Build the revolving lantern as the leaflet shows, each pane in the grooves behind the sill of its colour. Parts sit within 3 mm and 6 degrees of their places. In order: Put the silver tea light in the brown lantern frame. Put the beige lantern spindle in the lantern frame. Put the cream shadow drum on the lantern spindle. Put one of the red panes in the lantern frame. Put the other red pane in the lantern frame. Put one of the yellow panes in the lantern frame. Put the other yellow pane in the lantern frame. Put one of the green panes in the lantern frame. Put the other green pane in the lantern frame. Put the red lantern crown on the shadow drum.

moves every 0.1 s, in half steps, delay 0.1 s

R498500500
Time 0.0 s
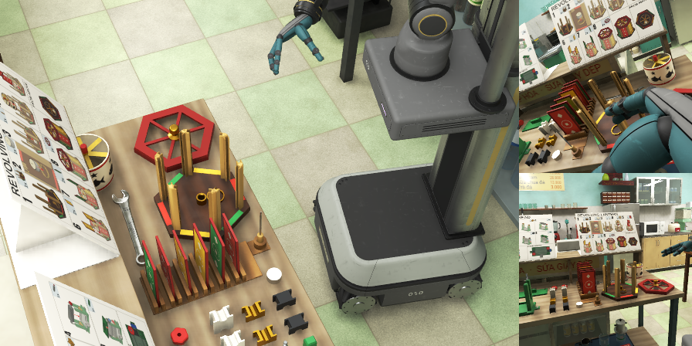C552 R526811578524536410403516480081t513490603i518589604m503590605e603748624

hold
R498500498
R498502496500498498500
R497506490498494498500
R497510486498492498500
R497514480498490496500
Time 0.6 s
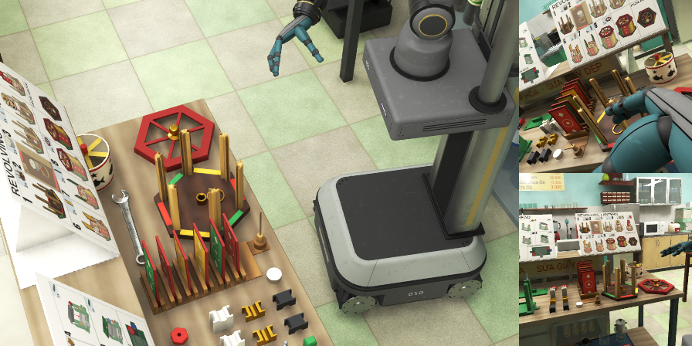C552 R525812576526535410404516478081t513490603i518589604m503590605e601748625

R497520476500488496500
R498526470502486496500
R498532466504484496500e457506488
R500540462508484496500e455508479
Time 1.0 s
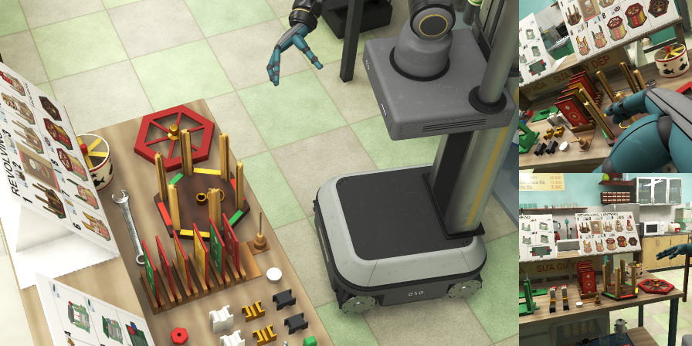C552 R525816572533535412406519471081t513490603i518589604m503590605e595748624

R502548458512480495500e454510465
R503554454516478497500e455512450
R505556452520476501500e463516442
R509556449524476505500e472516431
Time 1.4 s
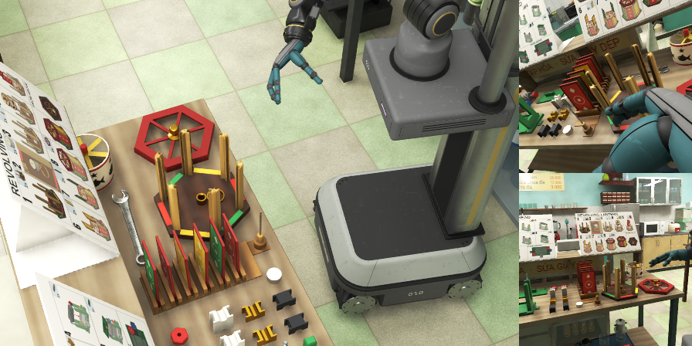C552 R526824566544540419410523463081t513490603i518589604m503590605e588750618

R511554447527474511500e484518423
R513546447529472514500e497520416
R515538447531468520500e511522413
R515528445531468524500e525524414
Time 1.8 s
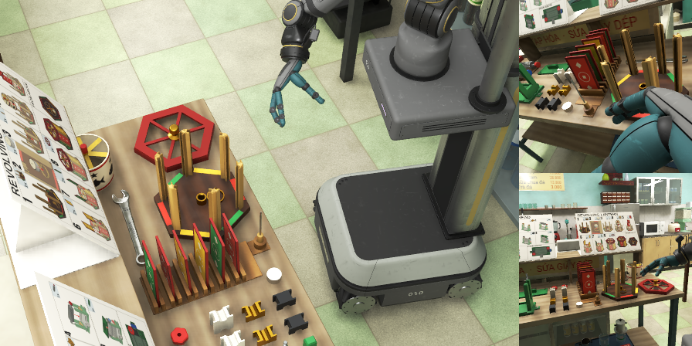C552 R529832558552554434415523453081t513490603i518589604m503590605e586753605

R511518451534468530500e539526416
R498514470542474534500e551528415
R483504491550478541500e563532416
R476492499553480547500e574538420
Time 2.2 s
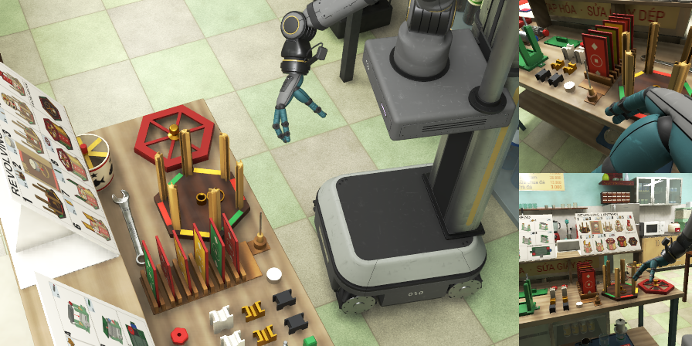C552 R529836553551572452419521445081t513490603i518589604m503590605e591756595

R482476493551478549500e582544423
R493462478545474550500e586546433
R504452468539470548500e587546443
R512448461533472544500e582544457
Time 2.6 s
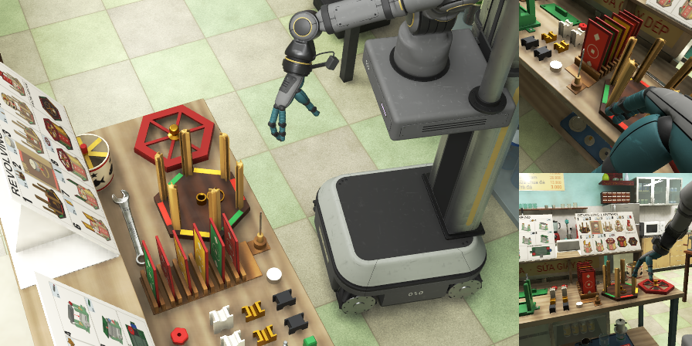C552 R526832552530594483422514439081t513490603i518589604m503590605e606764581

R516448463526474537500e572540468
R518454467520480531500e559532479
R515464475513484523500e543524488
R509476485509490514500e528514492
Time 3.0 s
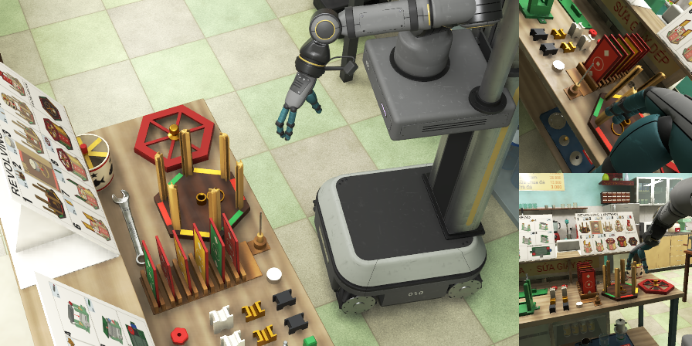C552 R529825546513599498428508431081t513490603i518589604m503590605e616770577

R504486494
R502494498502498502500
hold
hold
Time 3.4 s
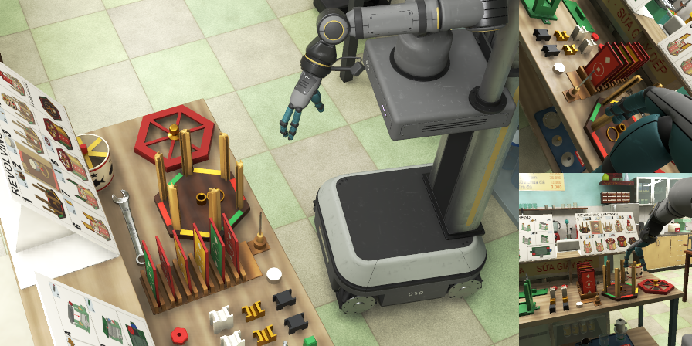C552 R529823545510600500430507429081t513490603i518589604m503590605e618771576

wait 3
R496500504
hold
R496498504
hold
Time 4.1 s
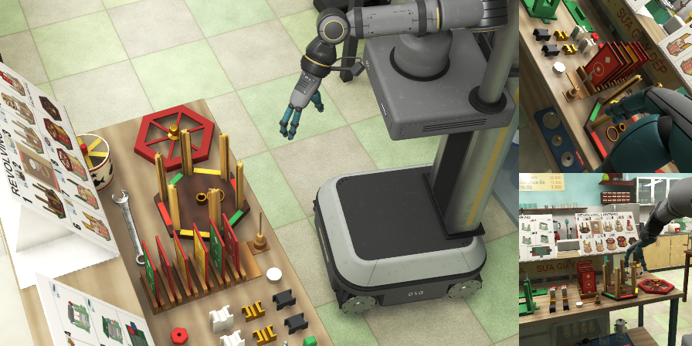C552 R529823546510600500430507429081t513490603i518589604m503590605e618771576

hold
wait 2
B504503503
B512511509
B522520517
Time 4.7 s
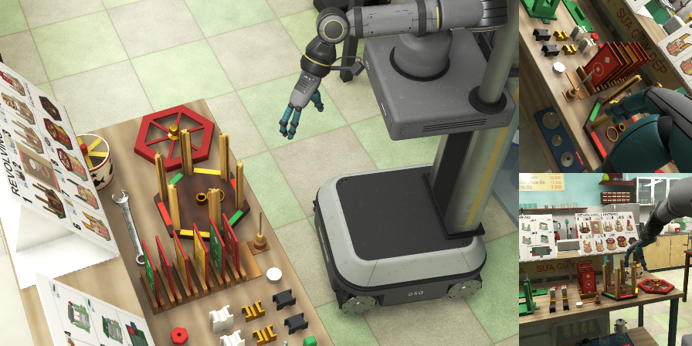C552 R529823545510600500430507429081t513490603i518589604m503590605e617771574

B532529524
B540536530
B544541534
B546543536
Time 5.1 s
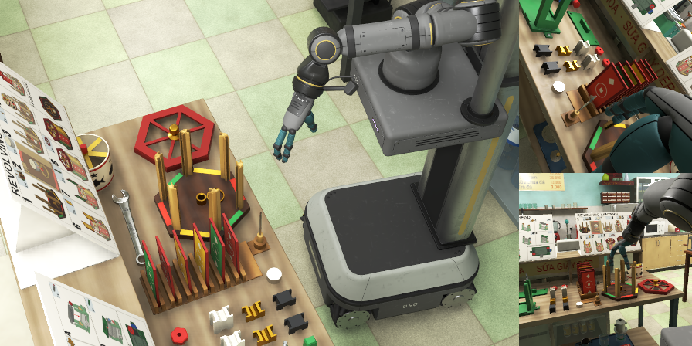C552 R523823523510600501436507424081t513490603i518589604m503590605e609771557

B545543535
B542539532
B536533527
B527525521
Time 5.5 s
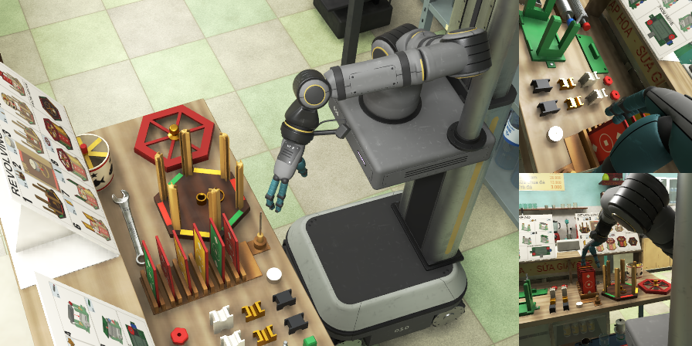C552 R520824493510600502443507418081t513490603i518589604m503590605e601771537

B517515513
hold
hold
hold
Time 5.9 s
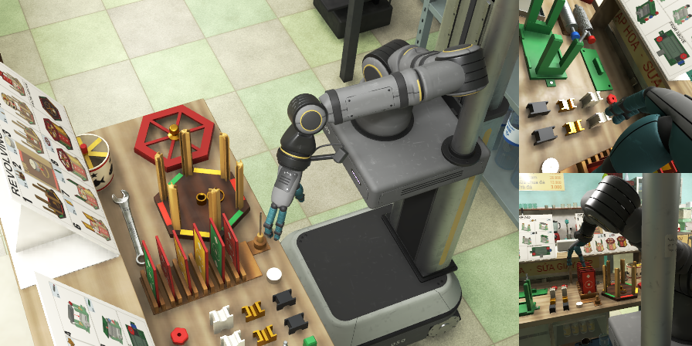C552 R519823484510600503446507416081t513490603i518589604m503590605e600770533

hold
hold
hold
hold
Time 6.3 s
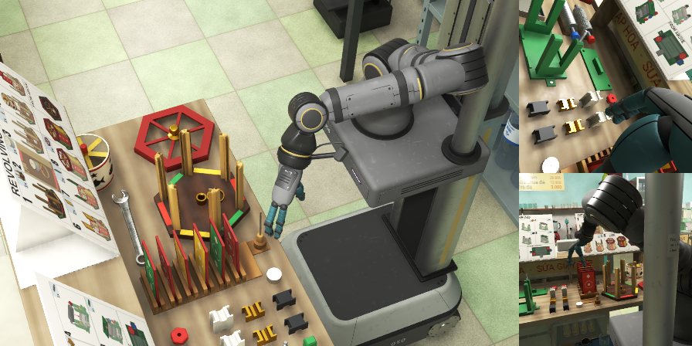C552 R519823484510600502446507416081t513490603i518589604m503590605e600771533

R494520500t500504501i500497501m500496500
R490544497t500509501i500491501m500491500
R486580495t500511501i500489501m500488500
R481606491t500513500i500488500m500488500e476522471
R477624491t500511500i500490500m500488500e470532462
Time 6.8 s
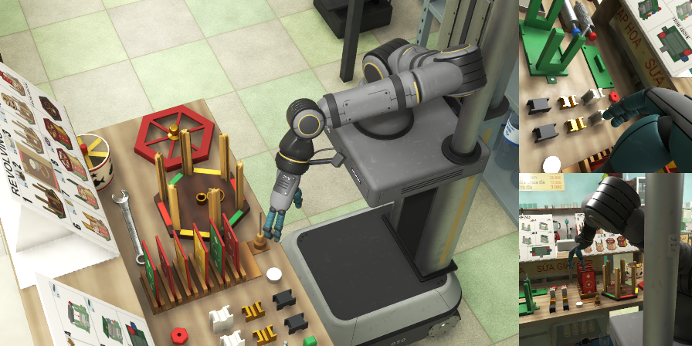C552 R518831483510600502446507416068t513499605i518579606m503580605e597772530

R477634489t500502500i500500499m500499500e463540456
R479636491t500513500i500492500m500494500e463544456
R484630495t500503500i500499500m500498500e466548458
R490610499t500504500i500494500m500495500
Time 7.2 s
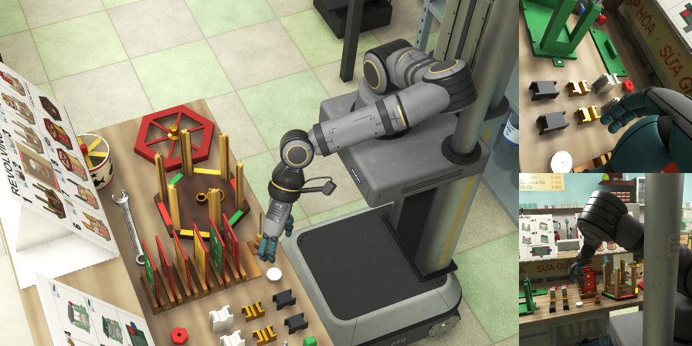C552 R515852481510599503446508416051t513509605i518572605m503573605e592779523

R494584500t500508499i500493500m500496500
R496550502t501522496i500484498m500492499
R498526502t500503500i500497500m500498500
Rt500493500i500504500m500501500
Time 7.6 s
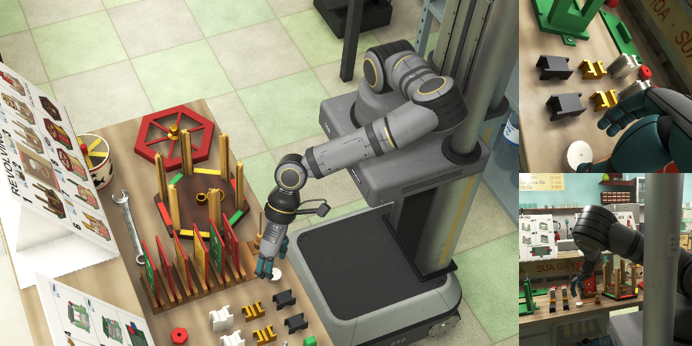C552 R514865481510600502446507416028t513522603i518560605m504566605e589783520

hold
hold
Ri500502500
hold
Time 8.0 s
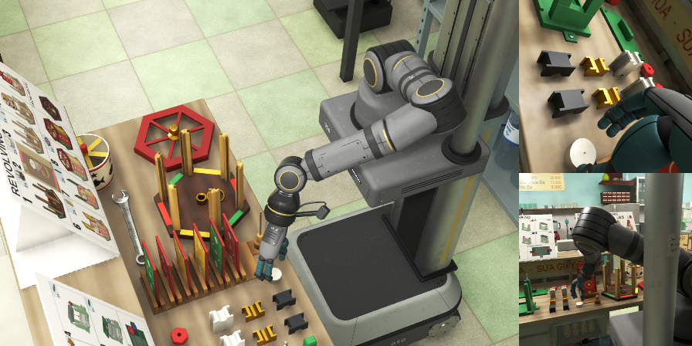C552 R514865481510600502446507416044t513511604i518568605m503568605e589783520

hold
R498514500
R498530500
R500542500
R500544500
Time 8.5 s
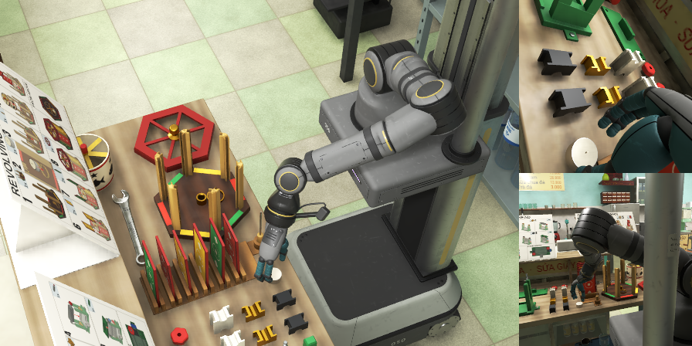C552 R514868481510600502446507416045t513511604i518568605m503568605e589785519

R498532502
hold
hold
R500502502t500503500i500497500m500497500
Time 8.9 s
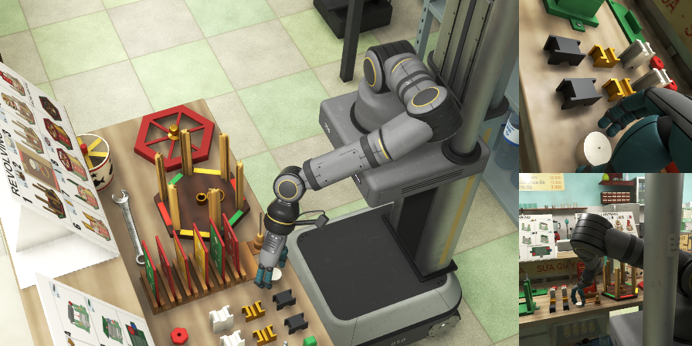C552 R514873481510600502446507416045t513511604i518568605m503568605e588787518

Rt500505500i500495500m500495500
Rm500495500
Rt500505500i500495500m500495500
Ri500495500m500495500
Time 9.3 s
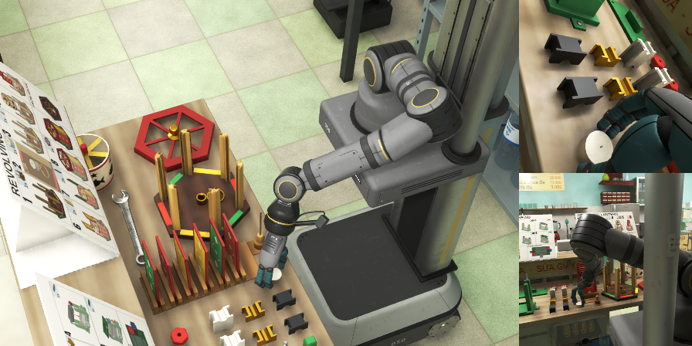C552 R514873481510600502446507416036t513515604i518564605m504564605e588787518

Rt500503500i500495500m500495500
Rt500503500i500495500m500495500
Rt500503500i500495500m500495500
Rt500499500i500497500m500500499
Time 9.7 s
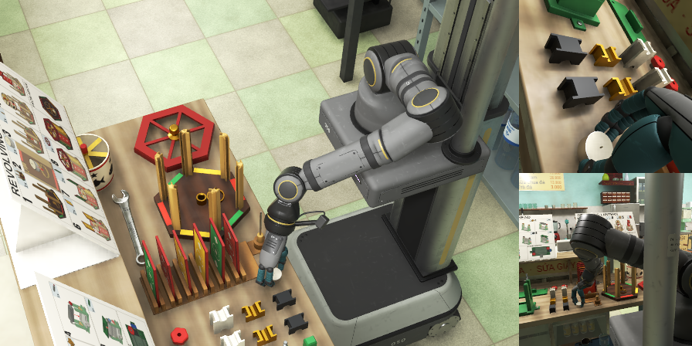C552 R514873481510600502446507416029t513517604i518558605m504559605e588787518

Rt500503499m500499499
Rt500508499i500497499m500499499
Rt500510499m500498500
Rt500506499
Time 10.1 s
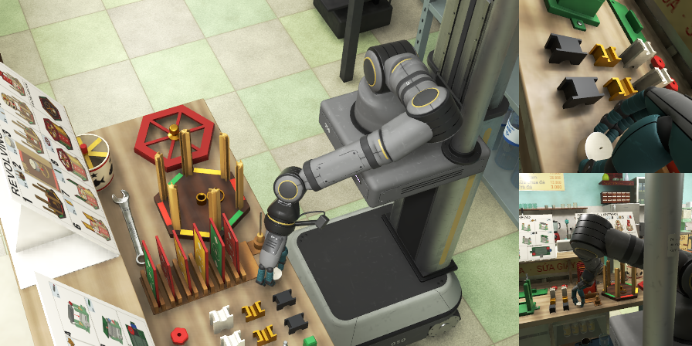C552 R514873481510600502446507416027t513518604i518557605m503558605e588787518

Rm500497499
hold
Rm500497499
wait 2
R498476502t501506499e506492506
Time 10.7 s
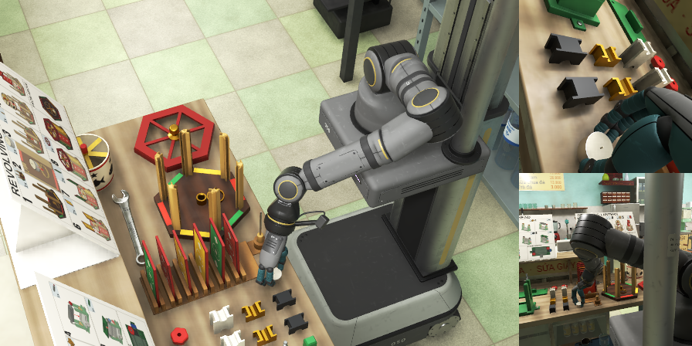C552 R514873481510600502446507416027t513518604i518557605m503558605e588787518

R498452502500496500500e509480512
R492422508500486498500e501464518
R487402515500472498500i499496499e487454521
R479392523500460498500t500507499e471450524
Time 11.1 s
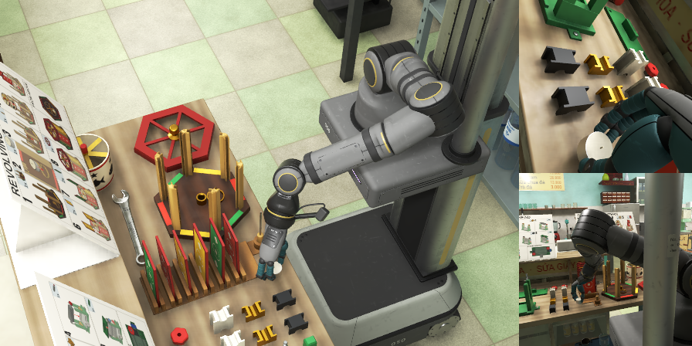C552 R513864482510599503451507413027t513518604i518557605m503558605e588782520

R476390531502454498500e461450524
R470394542502452496500t500508499i500495499m500497499e453456525
R467398550502452496500e447460523
R461408558502452496500e439466521
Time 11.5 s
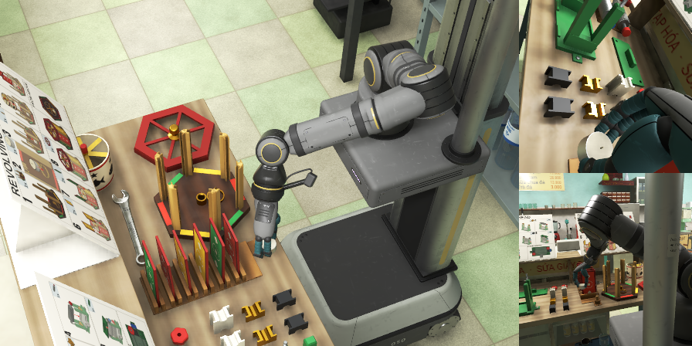C552 R510849486510599506472508404027t513518604i517557605m503558605e584776523

R456414565502452496500e433470522
R450424573502452496500e425478522
R444430579500452496500e417484523
R441442585500452496500e411492523
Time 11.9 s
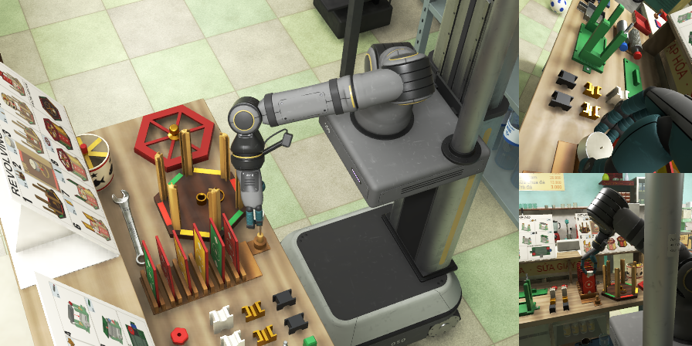C552 R502834498509599509501509400027t513518604i518557605m503558605e570771527

R435450590500452498500e405500525
R431466596502452498500e399510526
R427480600502452498500
R429500598502452496500e394518542
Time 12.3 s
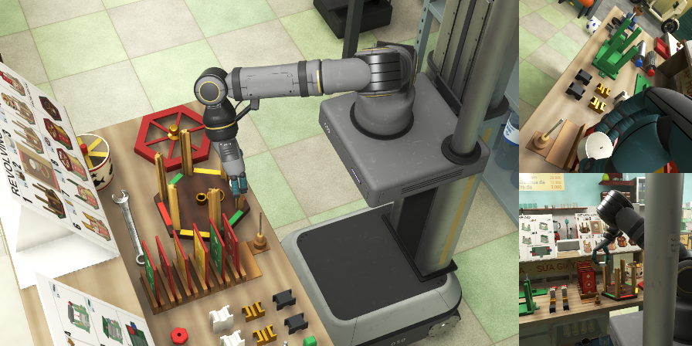C552 R491828512508599512527509404027t513518604i518557605m503558605e555772531

R431520594502452496500e397518552
R443542583502452496500e407524549
R454562573500452498500e420530543
R471578556500452498500e439536525
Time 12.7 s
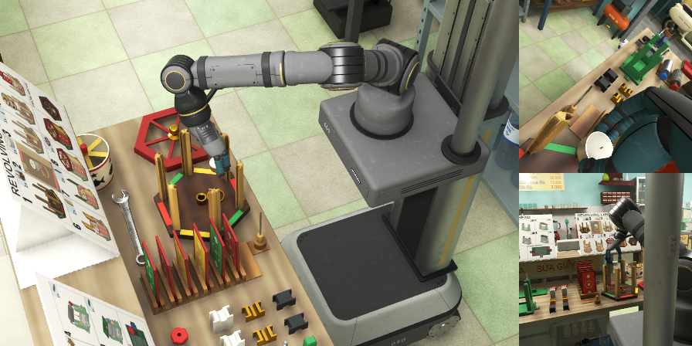C552 R482833525506599515552509415027t513518604i518557605m503558605e540775538

R486588541500452498500e454542509
R500596528502456498500
R505602518502462498500
R507604510500472500500
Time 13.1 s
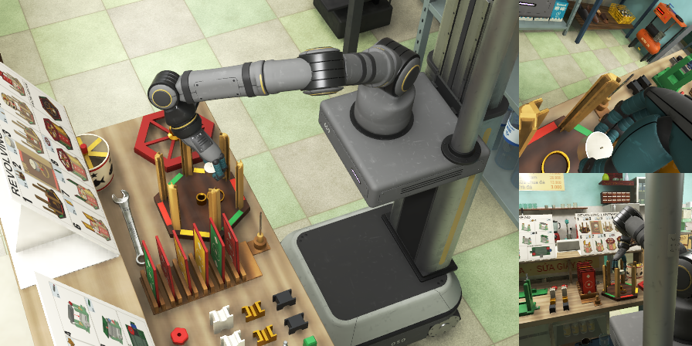C552 R480848531504599516571509430027t513518604i518557605m503558605e533782539

R504600506
R502586504
R502570502e489532491
R500544502e494524492
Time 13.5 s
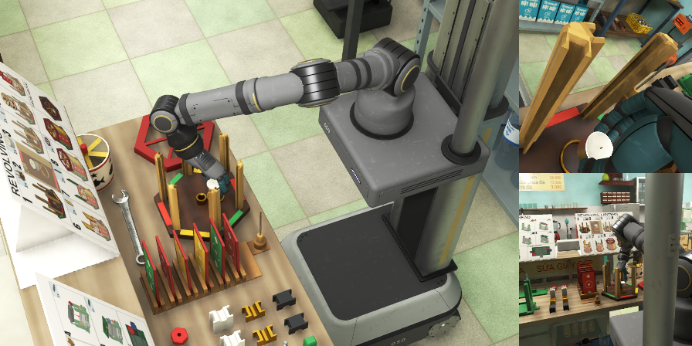C552 R481862532503599516576509435027t513518604i518557605m503558605e531788538

hold
R500508500
hold
hold
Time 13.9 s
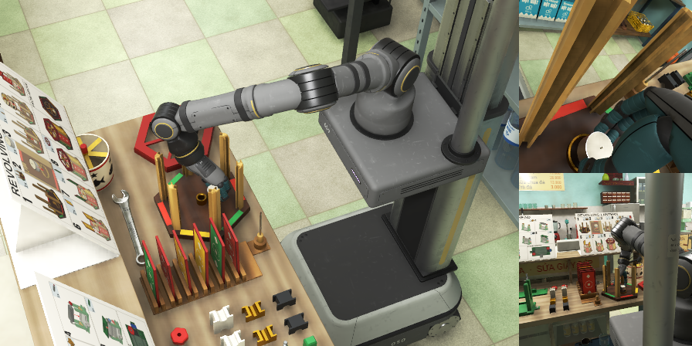C552 R481865531502599516576509435027t513518604i518557605m503558605e531790537

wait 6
R502504502
R504510504
R504514504
R502514502
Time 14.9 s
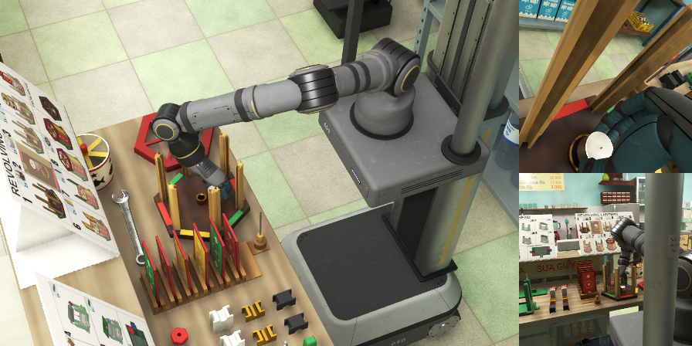C552 R481867532502599516575509435027t513518604i518557605m503558605e531790537

R500510500
hold
hold
hold
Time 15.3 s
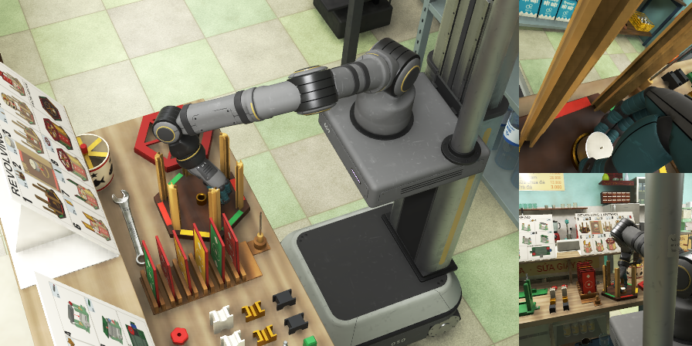C552 R481868532502599516576509435027t513518604i518557605m503558605e530790537

Rt499506499i500497499
Rt500502500i500499500m500499500
Rt500499500i500501500m500501500
Rt500499500i500501500m500502500
Rt500498500i500502500m500502500
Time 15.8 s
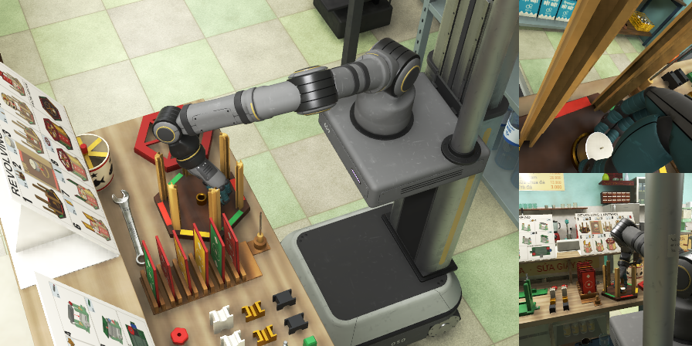C552 R481868532502599516576509435029t513517605i518558605m503559605e530790537

Rt500498500i500503500m500503500
Rt500496500i500504500m500504500
R500500502t500497500i500505500
Rt500499500m500503500
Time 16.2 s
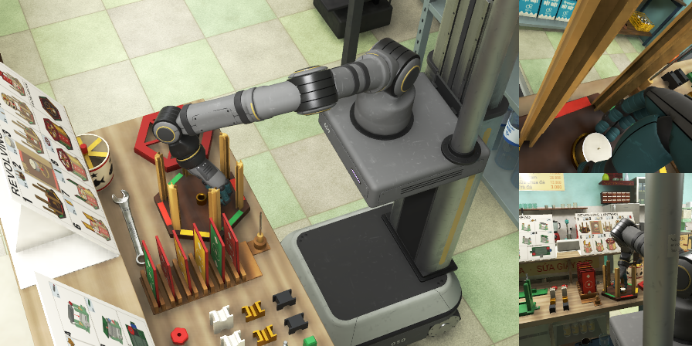C552 R481868532502599516576509435036t512514604i518562605m503563605e530790537

hold
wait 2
R500476502
R500450502t500504500i500497500m501497500
R500414500i500498500m501499500
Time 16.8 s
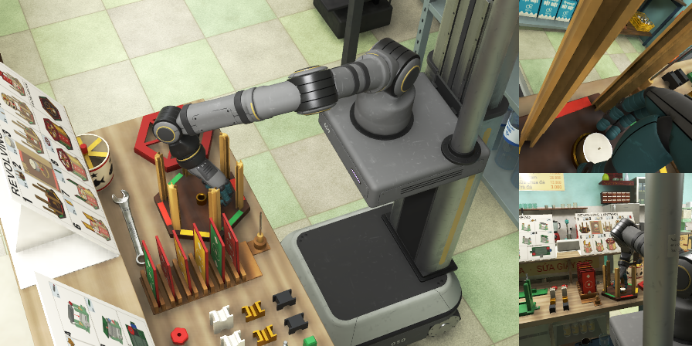C552 R481867532502599516576509435038t513514604i518564605m503565605e531789537

R500392500500502500500t501513498i500492499m500496499e520454507
R498402502502514504500t500501500i500499500m500499500
R498426502502530508500t501509498i500494499m500496499
R500452500503542510500t500496501i500501501m500499501
